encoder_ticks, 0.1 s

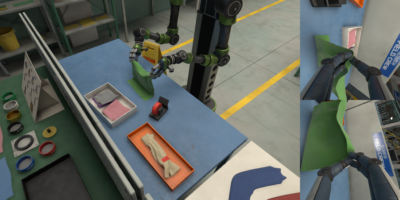R joints 3 -2 123 27 -92 -26, 577 -109 174, 79 57 -20, 25 0 97, 0, tips 0 -2 142, 12 5 145, -12 5 145. L joints -18 -14 124 -51 -19 -127, 576 114 175, 84 -11 -53, 53 5 85, 0, tips 0 5 146, 12 -3 147, -12 -4 147. Torso joints 578. Base. Camera 1140 888 944, -40 -57 -72, -80 60 -3
2079,2023,3452,2360,999,1755,0,0,-2,142,12,5,145,-12,5,145,1845,1893,3463,1470,1831,599,0,0,5,146,12,-3,147,-12,-4,147,578,0,0,2048

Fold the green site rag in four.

2082,1973,3469,2362,1015,1744,0,0,7,137,12,-4,141,-12,-3,141,1830,1843,3467,1335,1849,737,0,0,-13,136,12,11,140,-12,11,140,578,0,0,2048
